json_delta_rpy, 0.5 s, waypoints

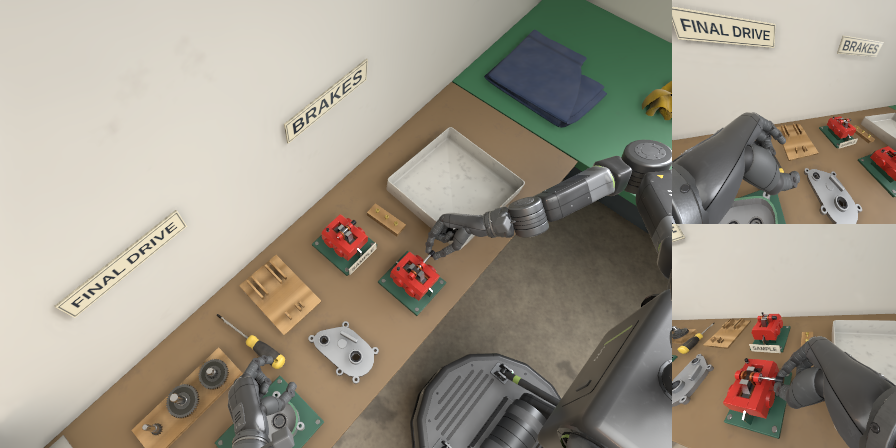R 455 -58 908, 6 72 -69, 100 -8 0, 0, tips 14 36 124, 16 57 125, 6 45 64, -10 43 57, -22 42 51. L 495 385 1016, 5 -70 -71, -99 5 -12, 31, tips 15 -15 125, 15 -78 125, 7 -43 74, -10 -40 66, -21 -39 59. Base. Camera 310 412 1904, 32 -33 -89, -73 -69 -1

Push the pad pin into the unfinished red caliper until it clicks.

{"right": {"position": {"x": -1.0, "y": 8.1, "z": 0.3}, "rotation": {"roll": 0.2, "pitch": 0.0, "yaw": 0.3}, "thumb": {"thumb_x": 3.9, "thumb_y": 15.1, "thumb_z": -5.3}, "index": {"index_x": 3.1, "index_y": -15.7, "index_z": -6.3}, "middle": {"middle_x": -0.1, "middle_y": -0.3, "middle_z": 0.2}, "ring": {"ring_x": -0.1, "ring_y": 0.1, "ring_z": -0.1}, "little": {"little_x": 0.4, "little_y": 0.1, "little_z": -0.2}}, "left": {"position": {"x": 0.0, "y": 0.5, "z": -0.2}, "rotation": {"roll": 0.0, "pitch": 0.3, "yaw": -0.1}, "thumb": {"thumb_x": 0.8, "thumb_y": -0.7, "thumb_z": 0.0}, "index": {"index_x": 0.0, "index_y": -0.5, "index_z": 0.0}, "middle": {"middle_x": 0.0, "middle_y": 0.1, "middle_z": -0.2}, "ring": {"ring_x": 0.0, "ring_y": 0.1, "ring_z": 0.0}, "little": {"little_x": 0.2, "little_y": 0.0, "little_z": 0.0}}, "base": {"forward": 0.5, "left": 0.5, "turn_left": 0.0}}
